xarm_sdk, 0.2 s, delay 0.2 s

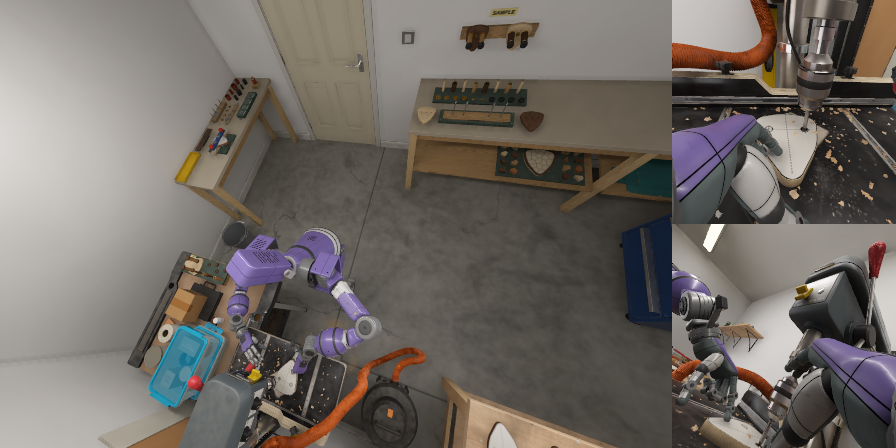R 519 -30 295, 37 77 -52, 26 46 85, 96, tips 15 -12 123, 21 106 124, 4 106 125, -13 107 122. L 507 118 224, 7 -58 -81, -98 -19 5, 56, tips 15 2 124, 15 -96 125, 6 -43 74, -10 -40 66. Base. Camera 180 548 1553, -30 -31 -90, -30 93 -21
right.set_servo_cartesian([519.0, -30.1, 295.1, 121.6, -1.7, 153.5])
right.set_gripper_position(850)
right.move_thumb(14.8, -12.5, 122.9)
right.move_index(21.0, 105.9, 123.8)
right.move_middle(4.1, 106.2, 125.1)
right.move_ring(-13.1, 107.1, 121.9)
left.set_servo_cartesian([506.9, 117.7, 224.2, 176.8, -36.0, -77.4])
left.set_gripper_position(500)
left.move_thumb(15.2, 1.9, 124.4)
left.move_index(15.1, -95.7, 125.4)
left.move_middle(6.2, -43.3, 74.4)
left.move_ring(-9.8, -39.8, 66.3)
base.move(0.0, 0.0, 0.0)

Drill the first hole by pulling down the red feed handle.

right.set_servo_cartesian([477.6, -30.1, 336.1, 117.2, -5.1, 156.0])
right.move_thumb(14.9, -12.7, 122.5)
right.move_middle(4.1, 106.4, 125.1)
right.move_ring(-14.1, 105.0, 121.9)
left.set_servo_cartesian([507.2, 117.4, 222.0, 176.1, -35.8, -77.0])
left.set_gripper_position(497)
left.move_thumb(15.4, 2.5, 124.4)
left.move_index(14.1, -93.9, 125.7)
left.move_middle(6.2, -43.3, 74.5)
left.move_ring(-9.8, -40.5, 66.0)
base.move(-0.1, 0.0, 0.0)
